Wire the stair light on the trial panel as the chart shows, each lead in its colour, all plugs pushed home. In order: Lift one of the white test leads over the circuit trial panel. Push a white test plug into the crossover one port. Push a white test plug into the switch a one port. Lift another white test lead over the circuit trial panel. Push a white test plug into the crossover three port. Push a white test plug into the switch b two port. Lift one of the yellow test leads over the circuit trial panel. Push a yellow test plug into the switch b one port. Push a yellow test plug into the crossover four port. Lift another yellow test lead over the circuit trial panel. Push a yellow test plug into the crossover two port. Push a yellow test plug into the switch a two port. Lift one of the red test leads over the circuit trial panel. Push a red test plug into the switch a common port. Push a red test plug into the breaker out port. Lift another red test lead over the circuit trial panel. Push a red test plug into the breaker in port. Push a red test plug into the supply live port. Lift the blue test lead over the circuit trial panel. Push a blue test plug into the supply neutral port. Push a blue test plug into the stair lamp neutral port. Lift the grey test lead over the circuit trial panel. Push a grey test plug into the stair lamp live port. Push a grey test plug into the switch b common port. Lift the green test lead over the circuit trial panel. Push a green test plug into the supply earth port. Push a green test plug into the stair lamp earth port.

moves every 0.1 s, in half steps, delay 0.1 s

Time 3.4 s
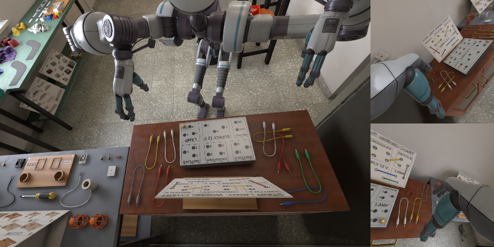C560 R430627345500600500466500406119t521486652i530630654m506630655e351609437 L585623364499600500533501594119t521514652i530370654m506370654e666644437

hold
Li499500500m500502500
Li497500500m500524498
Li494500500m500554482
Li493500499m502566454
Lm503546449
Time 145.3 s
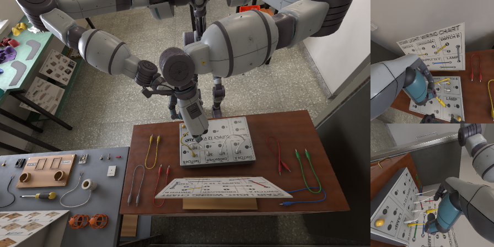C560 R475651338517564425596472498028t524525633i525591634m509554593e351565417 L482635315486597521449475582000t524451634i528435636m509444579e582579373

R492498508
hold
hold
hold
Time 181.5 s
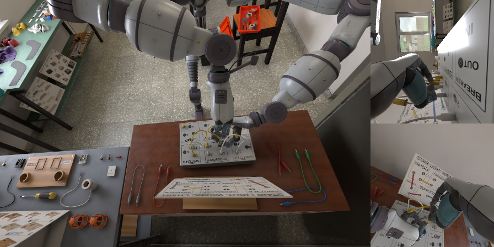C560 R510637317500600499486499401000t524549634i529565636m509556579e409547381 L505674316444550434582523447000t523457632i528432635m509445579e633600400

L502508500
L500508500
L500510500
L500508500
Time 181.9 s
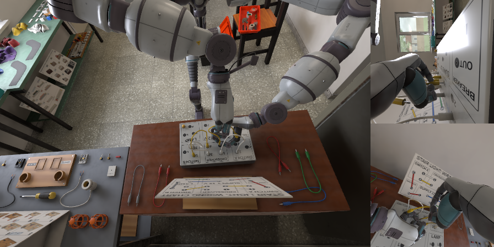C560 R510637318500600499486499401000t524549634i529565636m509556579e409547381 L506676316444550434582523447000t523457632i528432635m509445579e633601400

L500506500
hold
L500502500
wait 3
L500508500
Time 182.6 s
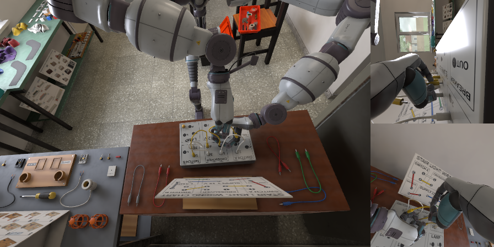C560 R510637318500600499486499401000t524549634i529565636m509556579e409547381 L506677316444550434582523447000t523457632i528432635m509445579e633601400

L498516498498500502500
L498520498500496504500
L500522496502488504500
L500520496502478504500
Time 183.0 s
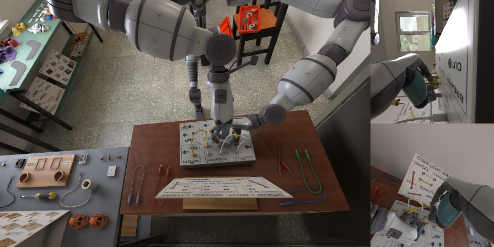C560 R510637318500600499486499401000t524549634i529565636m509556579e409547381 L505678316444549433582524449000t522457632i528432635m509445579e633604401

L502522498502474504500
L502520498500490504500
L502520496500510502500
L500516494500520502500e479474476
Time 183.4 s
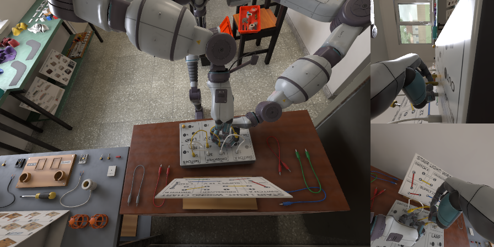C560 R510637318500600499486499401000t524549634i529565636m509556579e409547381 L506680316450549428587526457000t520456631i528432636m509445579e636612405

L500516496500522500500
L500516496500516500500
hold
hold
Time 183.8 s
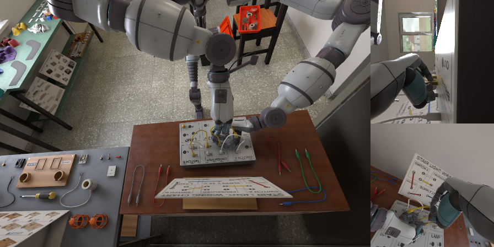C560 R510637318500600499486499401000t524549634i529565636m509556579e409547381 L506681316441548435580527447000t520456630i528432636m509445579e632606400

L500508498t504490497i502513493
L500500500t502497499i501505498
L500500500t500500499i501500500
L502498502t500500499i500500499
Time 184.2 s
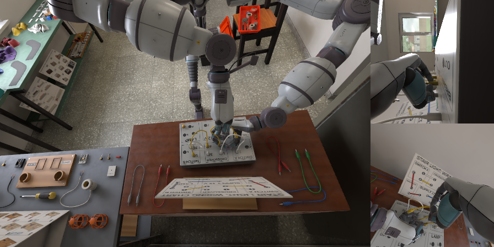C560 R510637318500600499486499401000t524549634i529565636m509556579e409547381 L506680316441549435581527447000t520457631i527431636m509445579e632605400

L516488516t500501500i500500499
L533476535i500500499
R504498506 L549458555498502500500t500503500i500498499
R508498512 L554448569498504498500t501507502i499492500m500501504
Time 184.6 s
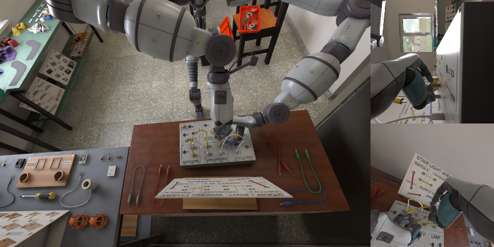C560 R510637317500600499486499401000t524549634i529565636m509556579e409547381 L510677320441548435581526447000t520458630i527430636m509445579e636604404

R512500518 L550444581496508492500t503510502i499487500m500500507
R514502520 L542450587496514484500t503512503i498487500m500500507
R514502522 L548452579494516478500t502513504i498488500m500500508e539414557
R512502522e514490500 L563452563493516474500t501511505i498491500m500500507e537424563
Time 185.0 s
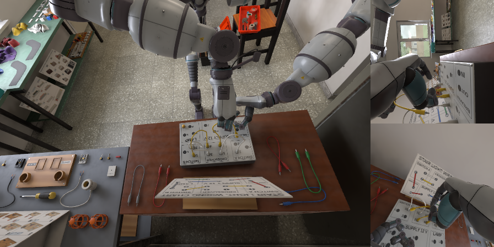C560 R512637321500600499486499401000t524549634i529565636m509556579e410546381 L520667338441550437579519441019t522470633i526416636m509445586e647592417

R512502518 L581456534491512472500t501506502e537442567
R512496512 L594456500491506472500t501501499e533458563
R506506508 L595464478491502470500t501498497e525478551
R502498500 L579454458489498468500e515474536
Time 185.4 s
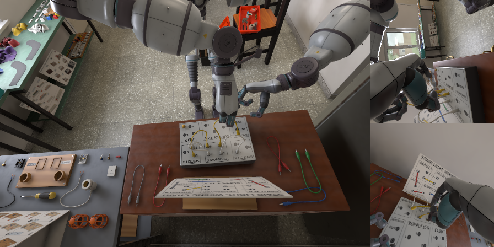C560 R514637325500600499486499401000t524549634i529565636m509556579e412546381 L537658343447556436577499436029t524477635i524409636m509445592e655581431

L535452449489490468500m500500501e494460502
L491446442489484470500e473446469
L465450449491484476500e463438457
L463466465492488482500e467452461
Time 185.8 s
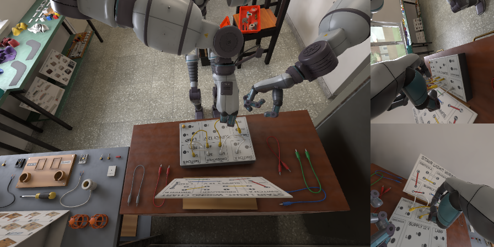C560 R515637325500600499486499401000t524549634i529565636m509556579e412545381 L543648333464560428578478442028t524476634i524409636m509445593e655574433

L478482484496492490500
hold
hold
hold
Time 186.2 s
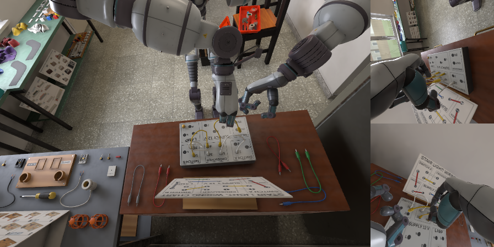C560 R514637325500600499486499401000t524549634i529565636m509556579e412545381 L540645330471560426580472446028t524476634i524409636m509445593e651567428

hold
hold
hold
hold
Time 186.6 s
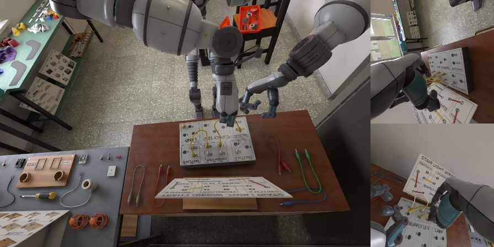C560 R514637325500600499486499401000t524549634i529565636m509556579e412545381 L540644330471560426580472446028t524476634i524409636m509445593e651567428

L486512498498496502500t500499500i500502500e496510490
L472526493496490504500t500496500i501506500e492518480
L458540489494486508500e483516468
L450544485492482508500t500495500i501506500e471500457
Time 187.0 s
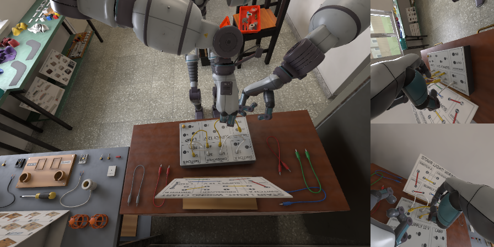C560 R515637325500600499486499401000t524549634i529565636m509556579e412545381 L537648329473558423583473451024t524473634i525413636m509445593e650569426

L446546481494484508500i501506500e459486447
L449536475494486508500t500497500i501506500e447464443
L463524473t500497500i500506500e457482453
L477510475498498502500t500497500i500505500e483514474
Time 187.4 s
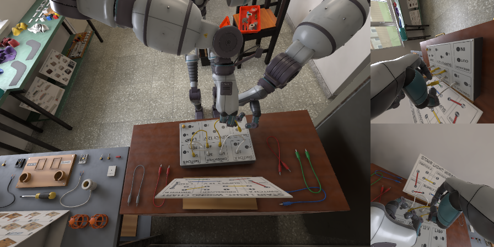C560 R514637325500600499486499401000t524549634i529565636m509556579e412545381 L526656323479554418589475461015t524469634i526420636m509445593e642566415

L492504482t500496500i501505500e504530492
Lt500496500i501506500e508524500
Lt500496500i501505500e510520504
Lt500496500i501505500e510520504
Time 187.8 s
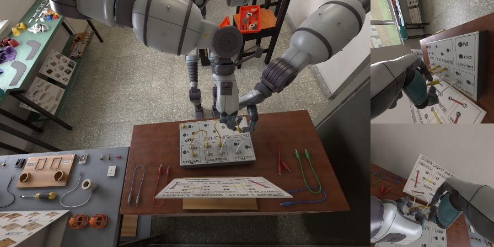C560 R515637325500600499486499401000t524549634i529565636m509556579e412545381 L525656320479554418589476461007t524464634i527427636m509445593e640569412

Lt500496500i501505500e510522504
Lt500495500i500505500e510520504
Lt500500499i500501499e508518502
Lt501493497i501507497m500500498e508514504
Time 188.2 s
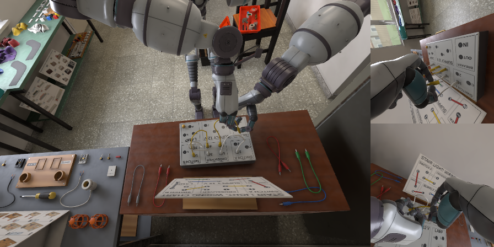C560 R514637325500600499486499401000t524549634i529565636m509556579e412545381 L525657320479554418589476461001t524461634i527432637m509445593e642574413

Re496502500 Lt501486494i502513493m500501496e508520504
Lt502482491i503517490e508522504
Lt502482492m500500496e504518502
Lm500500496e508518504
